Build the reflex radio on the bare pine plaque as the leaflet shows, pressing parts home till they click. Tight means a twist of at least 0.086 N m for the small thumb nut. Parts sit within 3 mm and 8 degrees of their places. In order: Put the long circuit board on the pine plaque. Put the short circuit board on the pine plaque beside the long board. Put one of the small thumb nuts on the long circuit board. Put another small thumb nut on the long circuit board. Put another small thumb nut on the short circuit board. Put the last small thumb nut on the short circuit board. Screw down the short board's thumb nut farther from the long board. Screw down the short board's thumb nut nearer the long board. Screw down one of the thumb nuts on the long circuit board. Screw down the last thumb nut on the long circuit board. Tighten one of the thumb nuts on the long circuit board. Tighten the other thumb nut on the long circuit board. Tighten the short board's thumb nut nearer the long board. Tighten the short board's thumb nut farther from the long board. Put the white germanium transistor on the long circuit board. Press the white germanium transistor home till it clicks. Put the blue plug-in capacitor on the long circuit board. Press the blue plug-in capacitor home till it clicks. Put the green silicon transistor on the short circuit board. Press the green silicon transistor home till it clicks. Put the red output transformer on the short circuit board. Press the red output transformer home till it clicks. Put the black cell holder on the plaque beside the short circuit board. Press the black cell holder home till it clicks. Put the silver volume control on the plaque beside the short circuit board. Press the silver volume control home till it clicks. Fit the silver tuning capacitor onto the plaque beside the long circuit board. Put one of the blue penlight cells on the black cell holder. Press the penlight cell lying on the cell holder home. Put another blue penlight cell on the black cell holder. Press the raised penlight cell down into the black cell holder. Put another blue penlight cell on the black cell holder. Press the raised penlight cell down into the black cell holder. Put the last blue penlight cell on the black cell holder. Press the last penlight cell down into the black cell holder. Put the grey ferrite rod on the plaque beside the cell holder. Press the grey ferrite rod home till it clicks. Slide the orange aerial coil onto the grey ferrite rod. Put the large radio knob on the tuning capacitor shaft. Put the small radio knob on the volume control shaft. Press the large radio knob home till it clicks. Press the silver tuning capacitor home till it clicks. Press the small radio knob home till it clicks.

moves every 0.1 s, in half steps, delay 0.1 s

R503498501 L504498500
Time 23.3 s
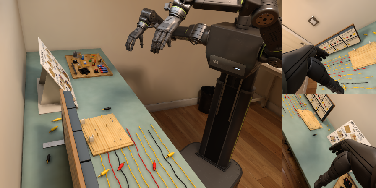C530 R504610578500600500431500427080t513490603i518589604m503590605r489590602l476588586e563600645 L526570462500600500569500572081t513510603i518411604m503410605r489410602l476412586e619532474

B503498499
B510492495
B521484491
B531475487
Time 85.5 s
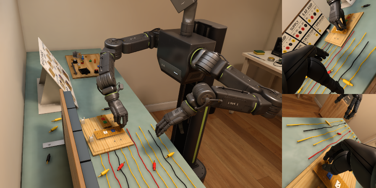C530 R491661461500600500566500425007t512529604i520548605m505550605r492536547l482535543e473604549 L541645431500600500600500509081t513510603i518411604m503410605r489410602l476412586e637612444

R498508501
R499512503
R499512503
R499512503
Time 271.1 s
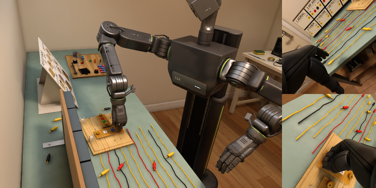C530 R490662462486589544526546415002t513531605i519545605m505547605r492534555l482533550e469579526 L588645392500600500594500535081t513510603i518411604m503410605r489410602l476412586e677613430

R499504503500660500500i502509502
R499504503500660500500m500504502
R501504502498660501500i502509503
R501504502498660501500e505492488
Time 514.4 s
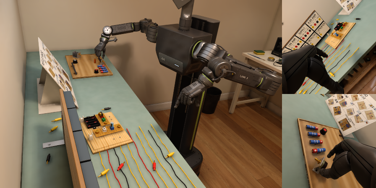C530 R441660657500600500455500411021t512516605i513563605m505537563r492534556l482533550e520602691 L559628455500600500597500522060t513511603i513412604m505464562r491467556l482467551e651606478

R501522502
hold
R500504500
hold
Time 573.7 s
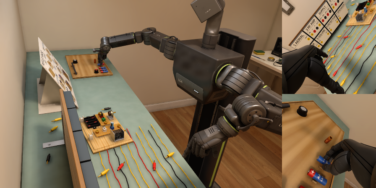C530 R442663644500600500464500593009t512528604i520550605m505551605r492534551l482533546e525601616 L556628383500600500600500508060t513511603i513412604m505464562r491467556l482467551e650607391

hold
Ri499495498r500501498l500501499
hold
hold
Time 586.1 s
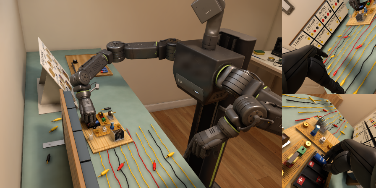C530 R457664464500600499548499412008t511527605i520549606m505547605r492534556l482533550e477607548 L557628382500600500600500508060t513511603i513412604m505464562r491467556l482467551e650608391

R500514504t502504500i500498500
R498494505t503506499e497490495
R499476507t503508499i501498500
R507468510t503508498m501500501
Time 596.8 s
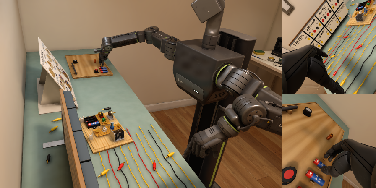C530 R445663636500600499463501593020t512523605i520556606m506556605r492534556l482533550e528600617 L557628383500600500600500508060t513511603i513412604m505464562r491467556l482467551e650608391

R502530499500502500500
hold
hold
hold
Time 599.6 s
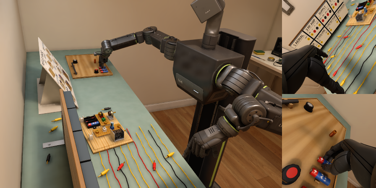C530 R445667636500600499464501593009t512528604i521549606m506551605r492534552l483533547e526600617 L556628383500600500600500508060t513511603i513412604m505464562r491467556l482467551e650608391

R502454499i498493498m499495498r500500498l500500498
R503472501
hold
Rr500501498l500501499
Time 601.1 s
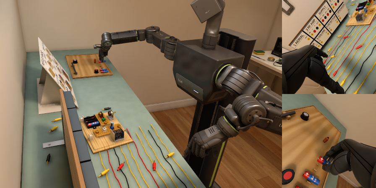C530 R445653636500600499464501593009t512528604i520549606m505551605r492535547l482535543e529598618 L556628383500600500600500508060t513511603i513412604m505464562r491467556l482467551e650607391

Re501496502
hold
hold
hold
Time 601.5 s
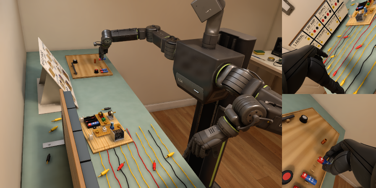C530 R445651636500600499464501593009t512528604i520549606m505551605r492535547l482535543e530597618 L556628383500600500600500508060t513511603i513412604m505464562r491467556l482467551e650607391

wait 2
B499494502
B496483507
B492469513
B489457518
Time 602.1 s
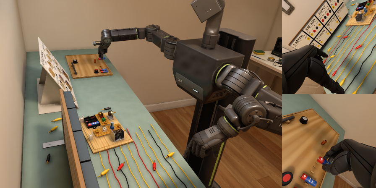C530 R444650636500600500464500593009t512528604i520549606m505551605r492535547l482535543e528597620 L557629384500600501600500509060t513511603i513412604m505464562r491467556l482467551e650607394

B487447521
B486442523
B485440524
B486442524
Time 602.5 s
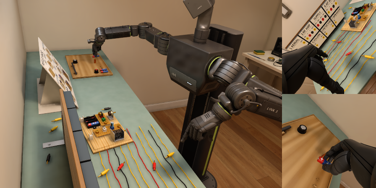C530 R428651651500600499457501590009t512528604i520549606m505551605r492535547l482535543e511597642 L558628407500600500599500515060t513511603i513412604m505464562r491467556l482467551e651607426

B488448522
B490458518
R502496495 B492470512
B495483507
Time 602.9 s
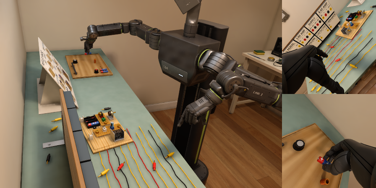C530 R413652662501600499452501588009t512528604i520549606m505551605r492535547l482535543e499597655 L558628426500600500598500521060t513511603i513412604m505464562r491467556l482467551e650607448

hold
Rt501512496i498492497m500496499r499501500
hold
hold
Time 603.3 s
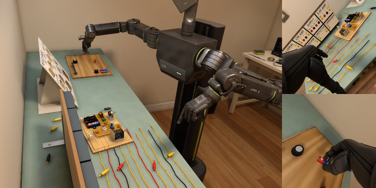C530 R412651662500600499451501587009t512528604i520549606m505551605r492535547l482535543e498597656 L558628427500600500598500522060t513511603i513412604m505464562r491467556l482467551e650607450

hold
hold
hold
hold
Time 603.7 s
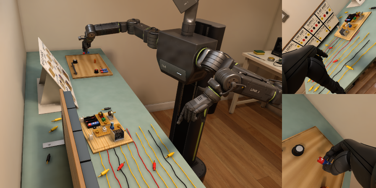C530 R412651662500600499451501587009t511528604i520549606m505552605r491536547l482535543e498597656 L558628427500600500598500522060t513511603i513412604m505464562r491467556l482467551e649607449

hold
hold
hold
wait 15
R510492466500484500500e511486504 Le500498500
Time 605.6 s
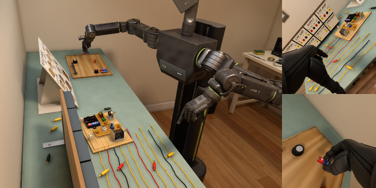C530 R412651662500600499451501587009t511528604i520549606m505552605r491536547l482535543e498597656 L558628427500600500598500522060t513511603i513412604m505464562r491467556l482467551e649607449

R517486427499468498500e519468506
R529486381497448499500t503512496m500495498e524456508
R536492351496434497500
R540498333496426497500
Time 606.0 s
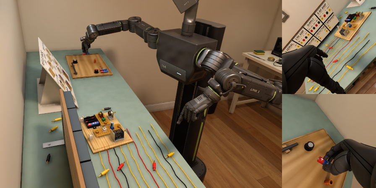C530 R414650651501600499437501577009t512528604i520549606m505551605r491536547l482535543e500594657 L558628427500600500598500522060t513511603i513412604m505464562r491467556l482467551e650607449

R543502325496420497500
R543504325495420498500
R544504322495420498500
R544504322494420496500
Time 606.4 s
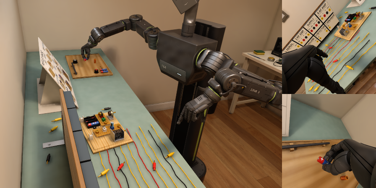C530 R421650624502600499411503545009t512528604i520549606m506551605r491536547l482535543e502591658 L558628427500600500598500522060t513511603i513412604m505464562r491467556l482467551e649607449

R544504322492420497500
R542504323492418497500
R542504323493418499500
R541504321493418499500
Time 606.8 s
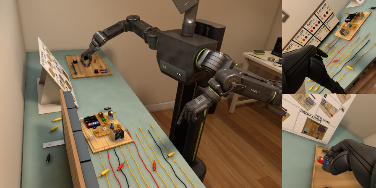C530 R427651596505600497400505503009t512528604i520549606m506551605r491536547l482535543e497592655 L558628427500600500598500522060t513511603i513412604m505464562r491467556l482467551e649607449

R543504321491420500500
R544504322491420500500
R544502322491420500500
R544502322491420500500e410534422
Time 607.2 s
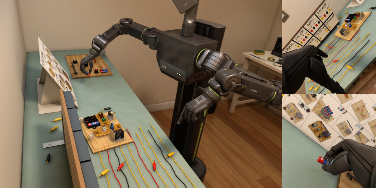C530 R435652565507600496410504456009t512528604i520549606m506551605r491536547l482535543e482597646 L558628427500600500598500522060t513511603i513412604m505464562r491467556l482467551e649607449

R542502323489420501500e410532408
R542502323489420501500e413528396
R542504323489420501500
R541502321489420501500
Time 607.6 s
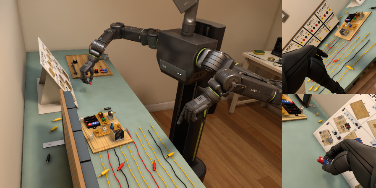C530 R440653541509600495433502426009t512528604i520549606m506551605r491536547l482535543e472601636 L558628427500600500598500522060t513511603i513412604m505464562r491467556l482467551e650607449

R543502321489420501500
R543502321487420502500
R544502322487420502500
R544502322486420503500e464530331
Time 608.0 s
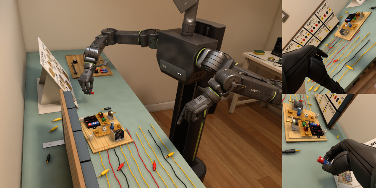C530 R447654510511599495475498403009t512528604i520549606m506551605r491536547l482535543e459608609 L558628427500600500598500522060t513511603i513412604m505464562r491467556l482467551e650607449

R544502322486422503500e478526324
R543502325486422503500
R540506333486426503500
R536516360488438504500
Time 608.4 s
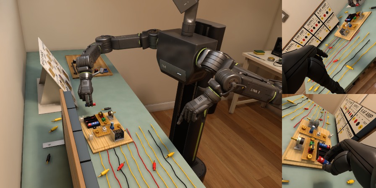C530 R454654483513599494517491402009t512528604i520549606m506551605r491536547l482535543e456612581 L558628427500600500598500522060t513511603i513412604m505464562r491467556l482467551e650607449

R528526395490454503500
R518524438492472502500
hold
R505506491
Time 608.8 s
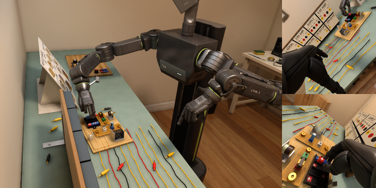C530 R457658469514599492536488408009t512528604i520549606m506551605r491536547l482535543e461616565 L558628427500600500598500522060t513511603i513412604m505464562r491467556l482467551e650607450

R502500499498498501500
hold
hold
hold
R500502504501504502500
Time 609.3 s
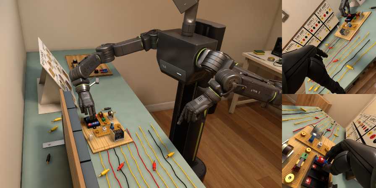C530 R458658469514599492537487408009t512528604i520549606m506551605r491536547l482535543e461616564 L558628427500600500598500522060t513511603i513412604m505464562r491467556l482467551e650607450

R499506507501506502500
R497512508
R498514505
hold
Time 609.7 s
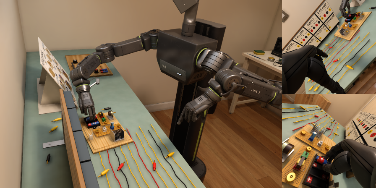C530 R457660469513599492535488407009t512528604i520549606m506551605r491536547l482535543e461617565 L558628427500600500598500522060t513511603i513412604m505464562r491467556l482467551e650607450

hold
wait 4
R500500504
hold
hold
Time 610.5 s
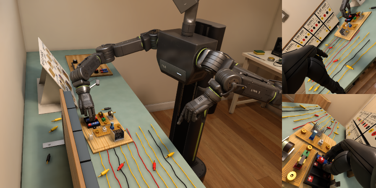C530 R457661469513599492535488407009t512528604i520549606m506551605r491536547l482535543e461617565 L558628427500600500598500522060t513511603i513412604m505464562r491467556l482467551e650607450

hold
R502500504498500501500
R503500505497502504500
R503504505
R501508506
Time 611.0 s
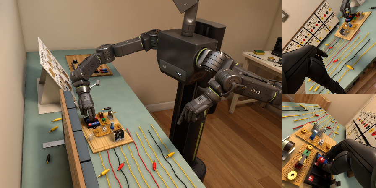C530 R457661469512599491535488407009t512528604i520549606m506551605r491536547l482535543e461618566 L558628427500600500598500522060t513511603i513412604m505464562r491467556l482467551e650607450

R500510504
R499508503
R499506503
hold
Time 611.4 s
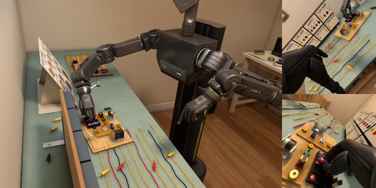C530 R457663470511599491534488407009t512528604i520549606m506551605r491536547l482535543e461618566 L558628427500600500598500522060t513511603i513412604m505464562r491467556l482467551e650607450

R499502503
hold
hold
R501498502
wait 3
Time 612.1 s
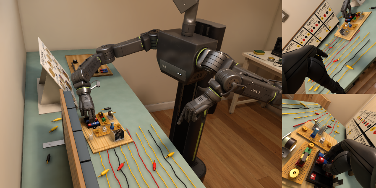C530 R457663470511599491534488407010t512527604i520550606m506551605r491536547l482535543e461619566 L558628427500600500598500522060t513511603i513412604m505464562r491467556l482467551e650607450

Rt501506498i500497499m500497499
Rt500501500i500501500m500500501
Rt500499500m500501500
Rt500499500i500502500m500502500
Rt500498500i500502500m500502499
hold
Rm500500499
Rt500501500m500499500
R501494502i500502500
R501484502
R504478503502496504500
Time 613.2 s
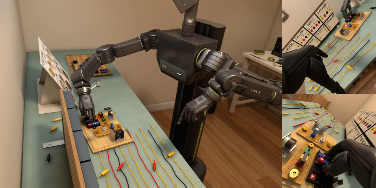C530 R457663470511599491534488407014t512526605i520552606m506553605r491536547l482535543e461618566 L558628427500600500598500522060t513511603i513412604m505464562r491467556l482467551e650607450

R509478505507488510500
R514486506510480515500i500501500m500501500r500500501l500499502
R520492508513476518500t501499500r501497503l501498503
R517496507512478516500r500498505l501498505
